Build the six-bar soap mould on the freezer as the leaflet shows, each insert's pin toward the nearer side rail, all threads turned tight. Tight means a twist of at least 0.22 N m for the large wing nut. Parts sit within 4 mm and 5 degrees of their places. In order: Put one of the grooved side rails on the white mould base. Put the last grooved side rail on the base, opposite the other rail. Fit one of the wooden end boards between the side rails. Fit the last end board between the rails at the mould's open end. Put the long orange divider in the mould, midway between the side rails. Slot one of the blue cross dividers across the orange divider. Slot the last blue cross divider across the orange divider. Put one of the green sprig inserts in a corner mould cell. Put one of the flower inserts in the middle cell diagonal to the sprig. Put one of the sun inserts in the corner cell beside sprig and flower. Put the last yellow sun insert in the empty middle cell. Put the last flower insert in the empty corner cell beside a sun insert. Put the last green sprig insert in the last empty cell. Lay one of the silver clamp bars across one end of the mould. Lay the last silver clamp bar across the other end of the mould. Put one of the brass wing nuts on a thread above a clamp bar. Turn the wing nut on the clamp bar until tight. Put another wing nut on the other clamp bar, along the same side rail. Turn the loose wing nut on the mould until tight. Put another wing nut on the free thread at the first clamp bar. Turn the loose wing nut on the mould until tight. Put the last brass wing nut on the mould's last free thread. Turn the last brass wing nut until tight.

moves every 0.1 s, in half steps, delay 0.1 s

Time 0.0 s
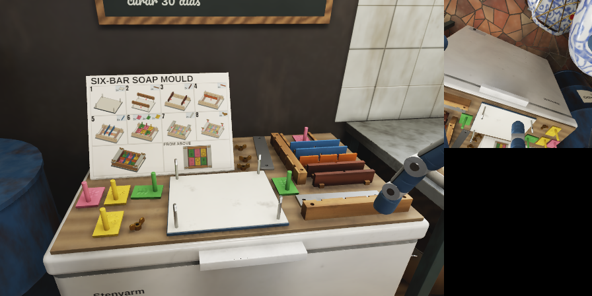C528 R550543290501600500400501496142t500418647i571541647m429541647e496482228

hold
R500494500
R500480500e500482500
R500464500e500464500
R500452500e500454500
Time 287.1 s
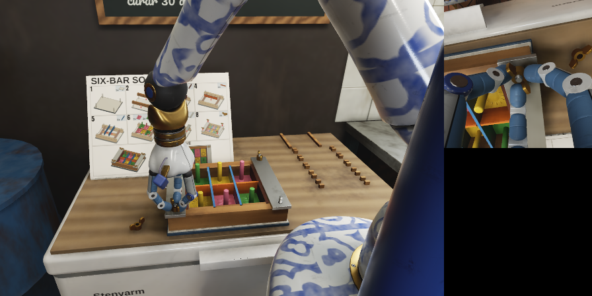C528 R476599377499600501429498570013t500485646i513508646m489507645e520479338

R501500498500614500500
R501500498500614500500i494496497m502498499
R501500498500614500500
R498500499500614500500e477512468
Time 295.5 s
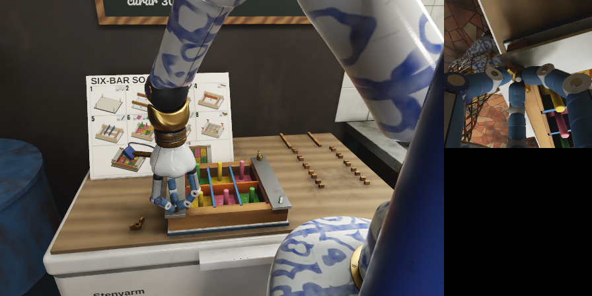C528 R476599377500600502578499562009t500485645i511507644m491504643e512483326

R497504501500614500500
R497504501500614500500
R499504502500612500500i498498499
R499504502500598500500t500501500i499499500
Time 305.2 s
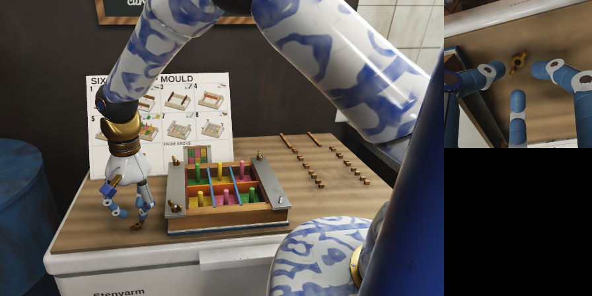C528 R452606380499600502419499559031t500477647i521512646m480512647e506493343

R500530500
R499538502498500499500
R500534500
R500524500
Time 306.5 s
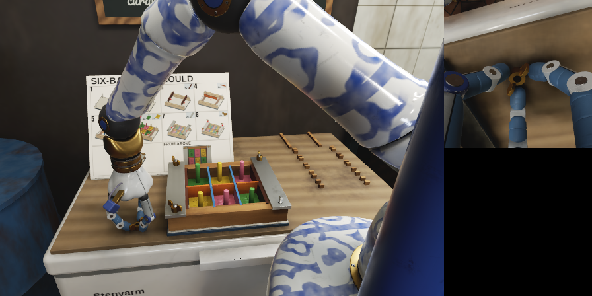C528 R452615380500600501419499559020t500483647i516509647m484509647e503498345

Rt500501500i496498500m505497500
Ri495497500m500500499
Rt500500499i495497499m499500499
Ri494496499
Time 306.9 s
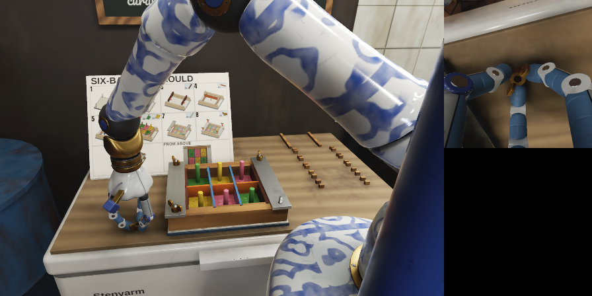C528 R452615380500600501419499559015t500484647i513508647m487508647e503498345

Rt500505498i497497498m504498499
Rt500508497i495496496m509495496
Rt500506498i498498498m507496498
Ri497498498m505495497
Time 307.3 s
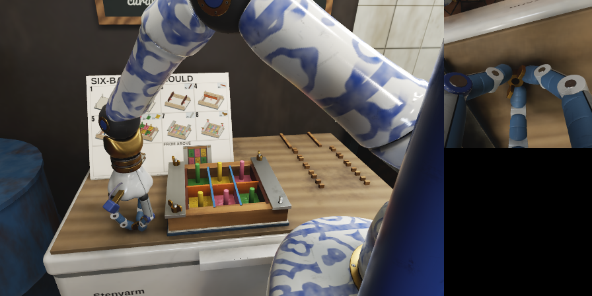C528 R452615380500600501419499559012t500485647i510506646m487509646e503498345

hold
Ri496498498
hold
R500498500
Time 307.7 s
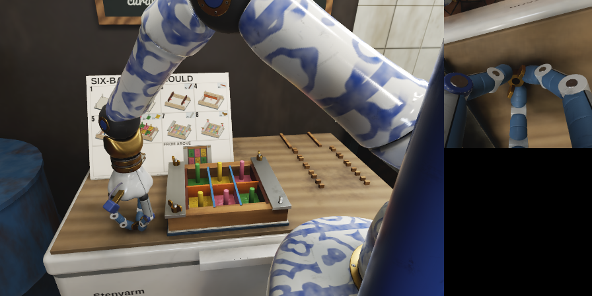C528 R452615380500600501419499559013t500485647i511506646m487508646e503498345

R502492501
R502486501
R500480500
R500474500i497498499m504494498
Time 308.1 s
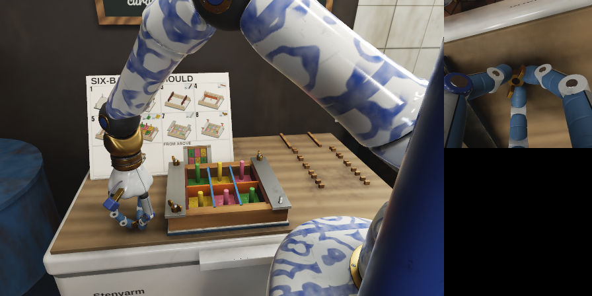C528 R452614380500600501419499559013t500485647i511507646m487508646e504497345

R502468501500498500500
R505462503500494500500
R512452507500480500500
R521442512500466500500
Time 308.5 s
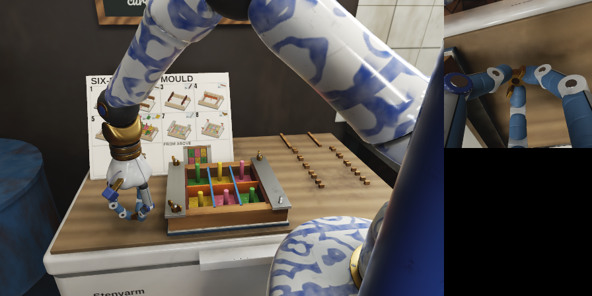C528 R453606380500600501417499556013t500485647i510507647m487508647e507492344

R535446519500444500500
R547458526501426498500i497498498m506494496
R556470531501412498500t500506498i496498498m507493496
R562478533500404500500t500507497m507493495e550472526
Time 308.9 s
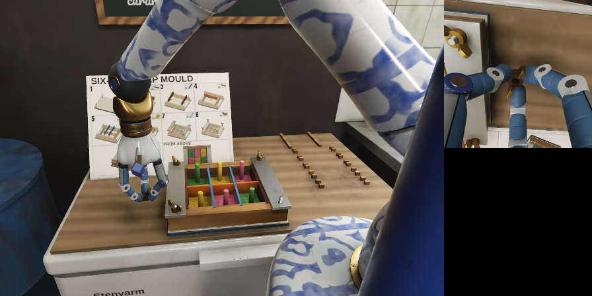C528 R461596385500600501401499514012t500485647i510506646m487508647e518484348

R570482531498398499500e554472523
R576482525499398497500
R586482517501398498500
R594482507500400500500
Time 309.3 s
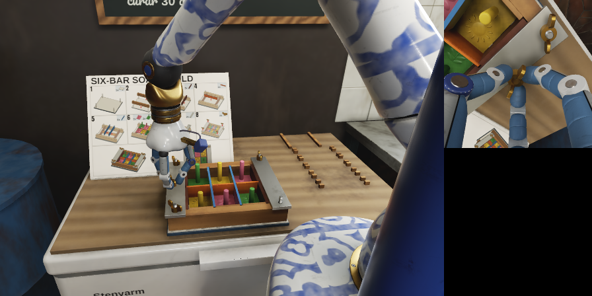C528 R476592390500600501418500443012t500485647i510507646m487507646e531478352

R603482499498400499500
R611482494499402497500
R618484487501404498500
R622484480500406500500
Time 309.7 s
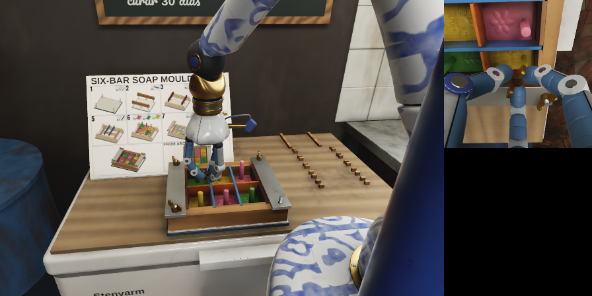C528 R499589390499600501476501403012t500485647i510507646m487507646e548470349

R620484479498410499500
R607486481499420497500
R575494484499442497500
R543502491498466499500
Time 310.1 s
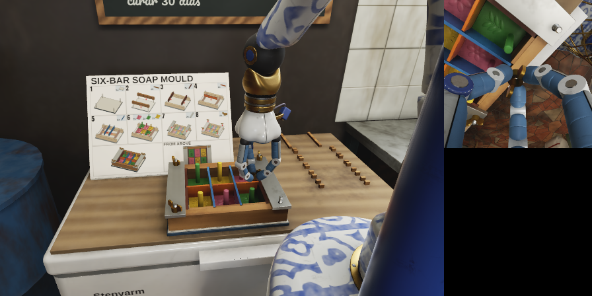C528 R523586385499600501537501407012t500485647i510507646m487507646e559465338

R525506497498480499500t500506498i498498499m506494497e516500500
R524506496499484497500t500505498i499498499m505495497e525502508
R526504495499484497500e537502516
R525506497498484499500e543502521
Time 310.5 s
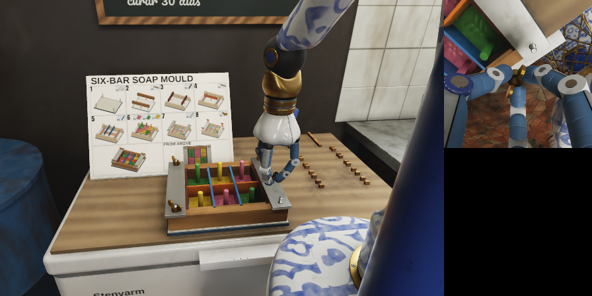C528 R529587384500600500551500414013t500485647i511506647m487508646e564465339

R523518500500484500500e539506528
R519528500500486500500e529508534
R511526497500490500500e519510530
R505518499e513508524
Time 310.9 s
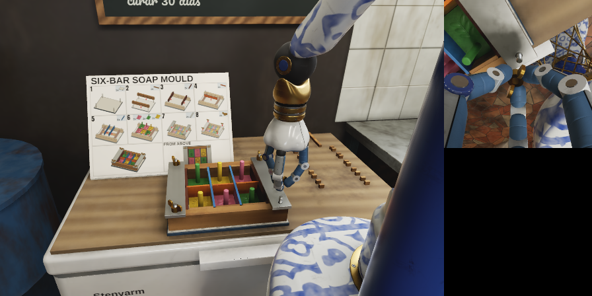C528 R533591383500600500561500420013t500485647i511506647m487508646e571467346

R502512501e511506521
R499510502e507506516
R500506500e503504507
Re502500501
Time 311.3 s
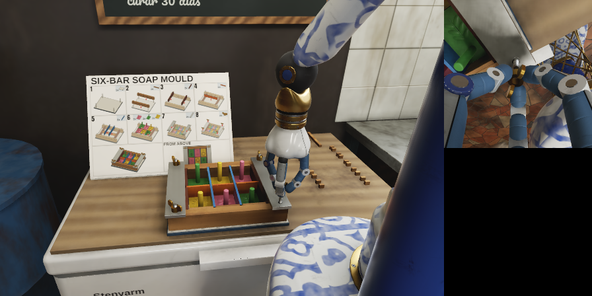C528 R533594383500600500561500421013t500485647i511506647m487508646e572468349

hold
hold
R503502502505500503500
R505506503509500505500e505496491
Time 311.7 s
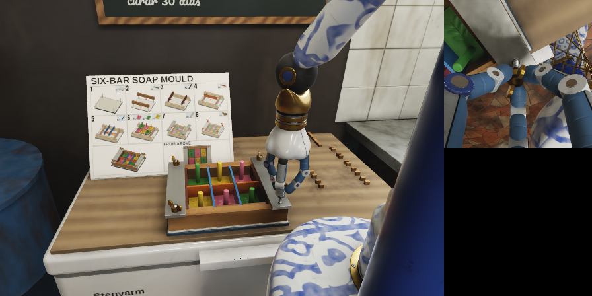C528 R533594383499600500561501421013t500485647i511506647m487508646e572468348

R503508502507500504500e509500501
R501508503e508504510
R501510503
R500512500
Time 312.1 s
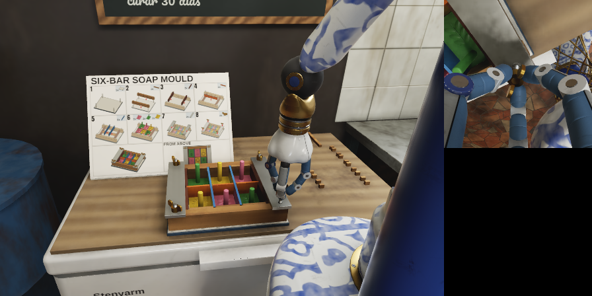C528 R534596384497600504561505421013t500485647i511506647m487508646e574468350

R500512500
R500512500
R500512500
R502510501
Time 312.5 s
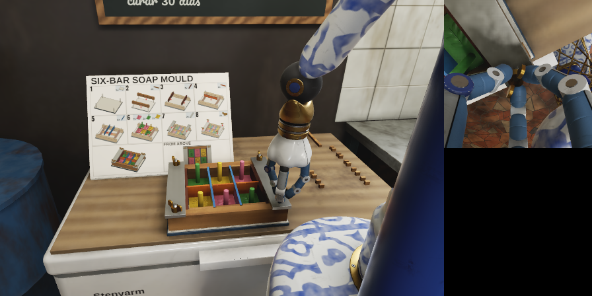C528 R534598384497600504561505421013t500485647i511506647m487508646e573469353

hold
Rt500506497i498499499
Ri497499499m506494497
Rt500507497m507493497
R500502500500506500500t500505498i498499499m505495497
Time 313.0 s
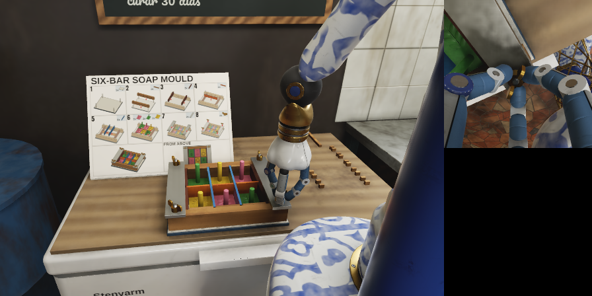C528 R534599384497600504561505421012t500485647i510506646m487508646e573470353

R500502500500530500500t500502499i499499500m502498499
R501500498500560500500t500499500i501500500m499500500
R501500498500588500500
R498500499500604500500m499499500
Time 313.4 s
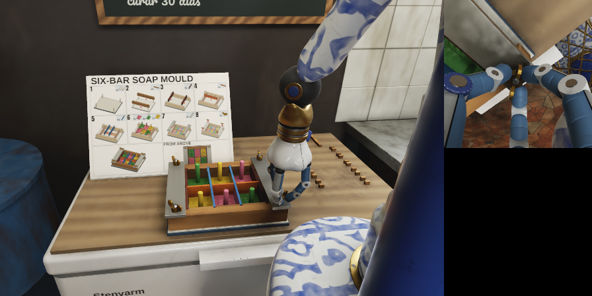C528 R534599383499600504526505404014t500483647i511506646m487510646e570469352

R498500499500612500500i500501500
R498500499500614500500
R497500501500614500500m498497500
R497500501501614498500m498496500
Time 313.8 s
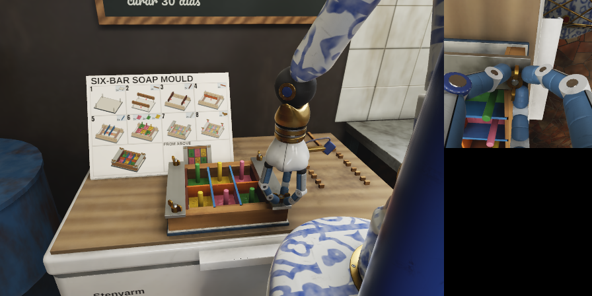C528 R534599383502600503447504415015t500483647i511507646m487511646e564468350

R496500502501614498500m498495500
R496500502500614500500
R498500503500614500500m497494500
R500500504500614500500
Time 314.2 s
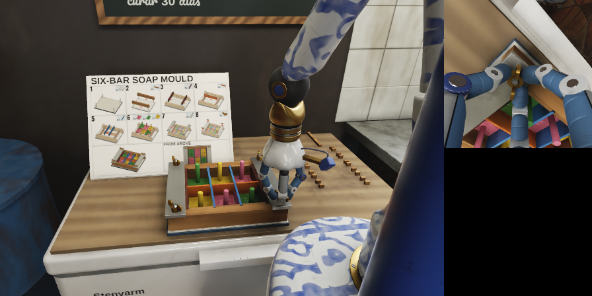C528 R533599383504600500402504483015t500483647i511507646m487510646e560468350

R500500504502612501500m497494500
R501500503502612501500
R502500504500612500500t500501500m497495500
R502500504500614500500
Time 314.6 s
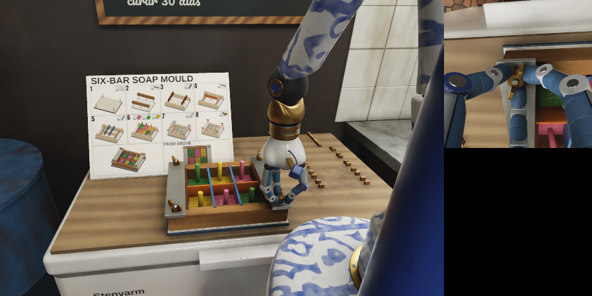C528 R533599384503600498421504561015t500483647i511507646m487508646e558468350

R502500504499614502500
R503500502499614502500t500502499m497495500
R503500502500612500500
R503500502500612500500m497496500
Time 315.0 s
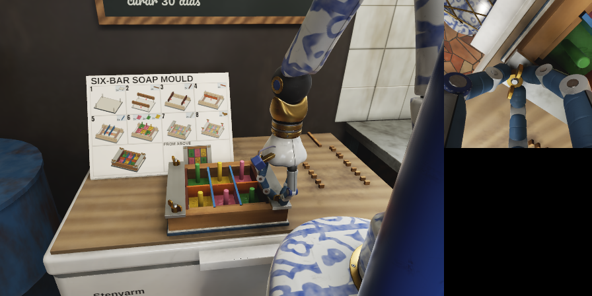C528 R533599385500600496492504600015t500483647i511507646m486508646e556468349

R504500500502614501500
R506500501502614501500
R504498500500612500500t500503499
R504498500500612500500
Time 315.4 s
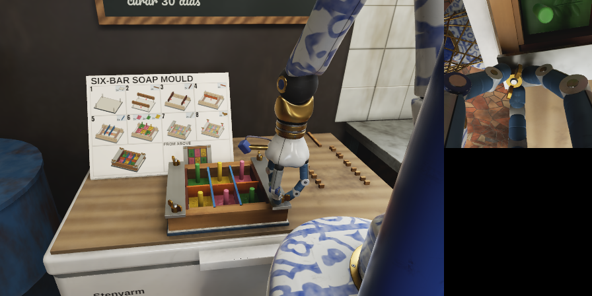C528 R534599385497600498568503573015t500483647i511507646m486507646e555468347

R504500498500614500500
R504500498500610500500t500501498i502501500m496499499
R504500498502596501500t500497498i507503500m492501499
R501498498502578501500t500496498m491502500
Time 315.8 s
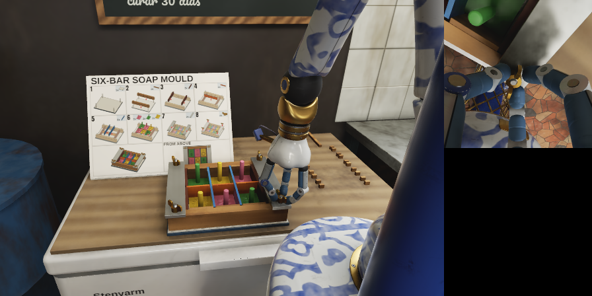C528 R535599385496600502600504503019t500482646i513508646m483508645e553467344

R501498498500546500500m491502500
Rt500498501m493501501
Ri501501500
Rm498500501
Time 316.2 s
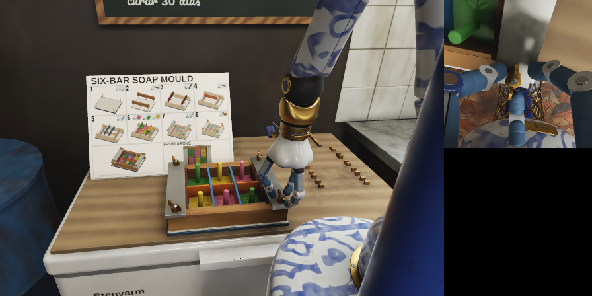C528 R535599385496600503598504482030t500478646i518510646m475511646e553467343

R498498499
R499488497499500497500m502500500
R499476497499498495500
R498472496499490495500m504500500
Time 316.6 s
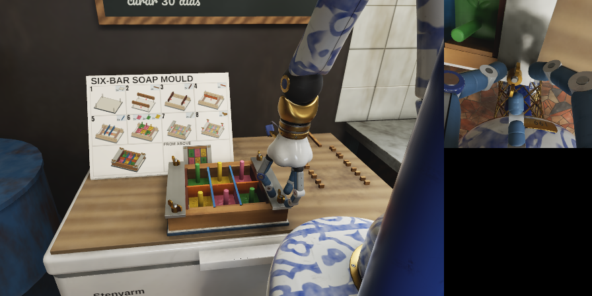C528 R535598385497600502598503483031t500478647i518511646m475512647e553467342

R496474495499476495500m505499500
R498484496498442496500m505499500
R500494500499408497500
R502500501498390499500
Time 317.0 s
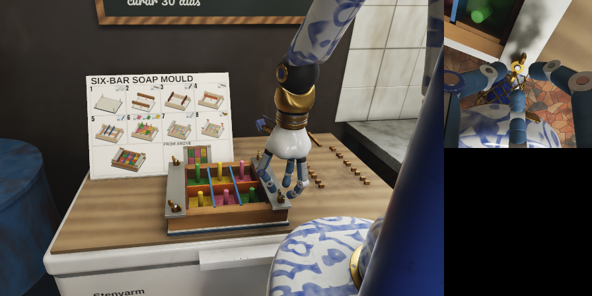C528 R534593384500600501597499523027t500478647i518511646m481511647e555466339

R502502501498388499500
R500502500500388500500
R500500500500388500500
R502498501500386500500
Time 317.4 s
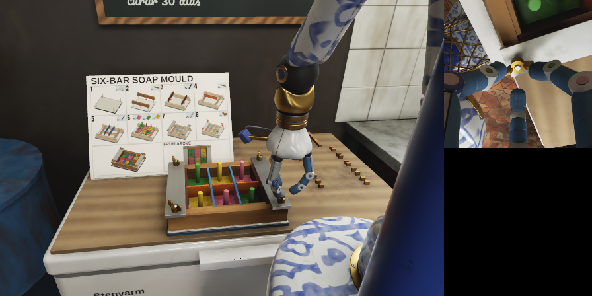C528 R534594384500600501548499588027t500478647i518511646m482511647e556466339

R501500503498388499500
R499500502498388499500
R499500502500388500500
R500500500500388500500
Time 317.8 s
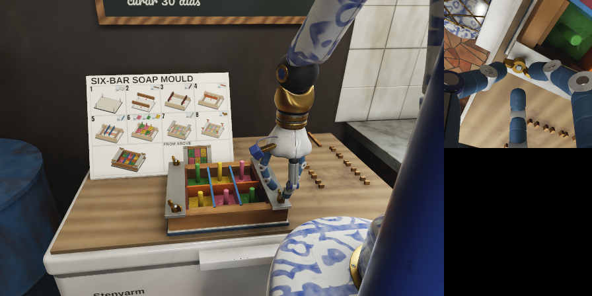C528 R534594385500600501468499595027t500478647i518511646m482511647e558466340

R500500500500388500500
R497500501500388500500
R497500501500388500500
R498500499498388499500
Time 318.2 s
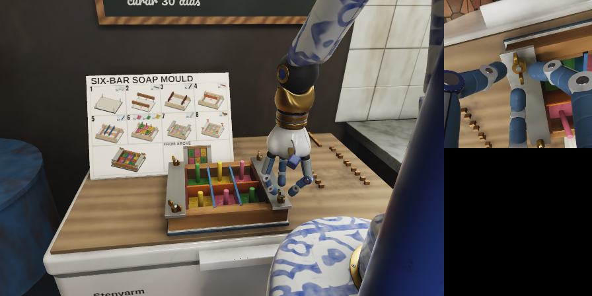C528 R534594385499600501409499541027t500478647i518511646m482511647e559466341

R500498500498386499500
R499498502500386500500
R498500499500388500500
R498500499500388500500
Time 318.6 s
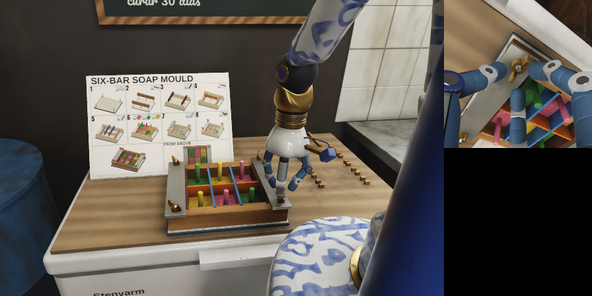C528 R533594384500600500408500460027t500478647i518511646m482511647e560466342

R498500499500388500500
R498498499500388500500
R499498497500388500500
R499500497499388502500
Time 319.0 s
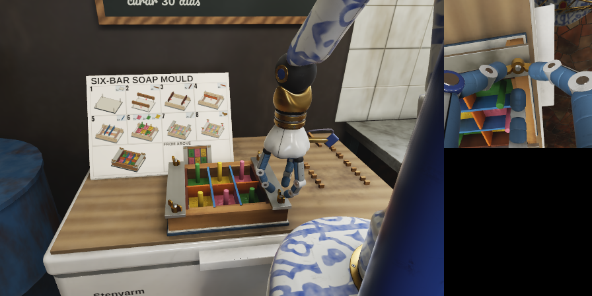C528 R533593384500600500467500406027t500478647i518511646m482511647e561466343

R499500497499392502500
R500500500502416501500
R500500500502440501500
R501500498500452500500
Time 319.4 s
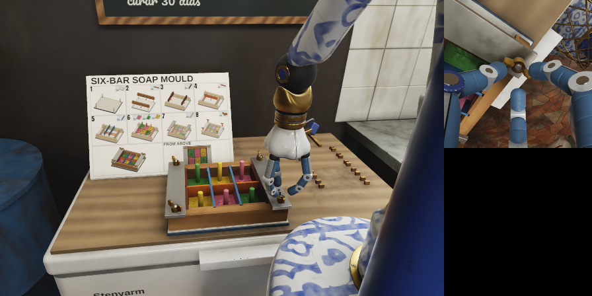C528 R533593384499600500530501404027t500478647i518511646m482511647e562466343

R501500498500456500500
R501502498500458500500e516502512
R500510500500464500500
R502520501500474500500t500503500i498499500m502499500e519510535
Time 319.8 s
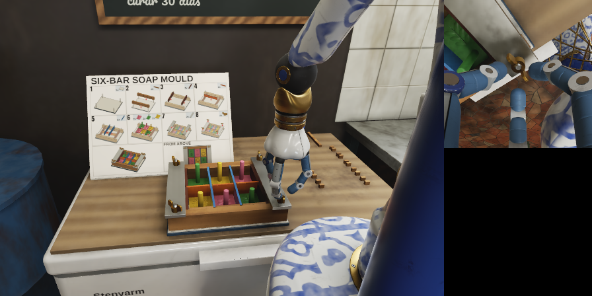C528 R533594384499600500557500418027t500478647i518511646m482511647e565467346

R500524500500486500500t500505500i496498500m504498500e513512536
R500522500500500500500t500505500i496498500m504497500e507512530
R500514500500530500500t500503499i497498499m504498499e500506516
R499506502500562500500t500511495i486492493m514492493e492502502
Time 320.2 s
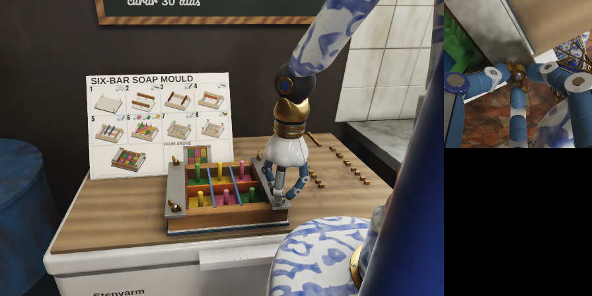C528 R533599384499600500555500417018t500483646i515509646m486508646e566469352

R502500501500590500500t500502499i498498499m503499499
R502500501500608500500t500505498i493496497m505497498
R502500501500616500500t500509496i488492493m510494494
R502500501500618500500t500512494i486491491m513493492
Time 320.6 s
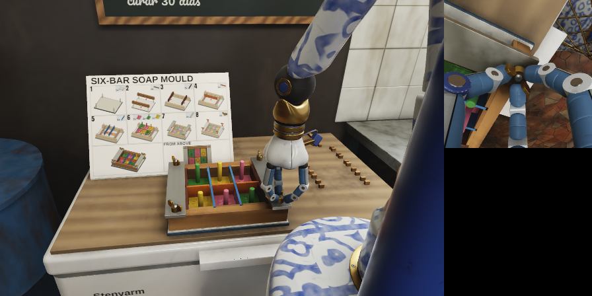C528 R533599384499600500485500401012t500485646i512508645m489506645e563468350

R502500501500616500500i486491491
R503500502500616500500t500511495i488491493m511494494
R503500502500616500500t500510495m511495494
R504500500498618499500i489491493
